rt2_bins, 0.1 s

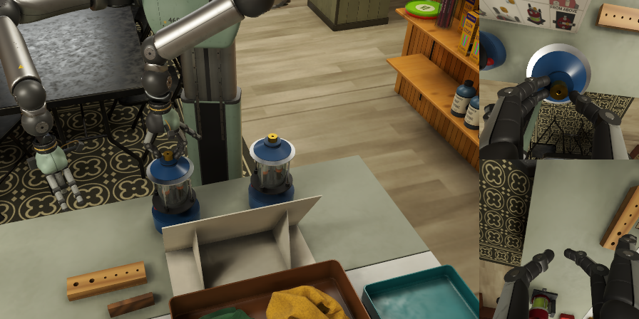R 532 -353 203, 0 0 -100, 75 66 0, 15, tips 0 -17 145, 23 96 135, 0 16 147, -23 103 129. L 441 -50 279, 0 0 -100, 40 -92 0, 31, tips 0 25 145, 23 -23 147, 0 -24 147, -23 -101 130. Base. Camera 1528 268 1146, -77 -8 -63, -8 100 -2

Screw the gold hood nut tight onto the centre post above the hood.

0 128 128 128 128 128 128 225 128 128 128 128 128 128 128 128 128 128 128 128 129 127 128 126 128 173 193 128 128 128 128 128 128 128 128 128 128 128 128 128 128 128
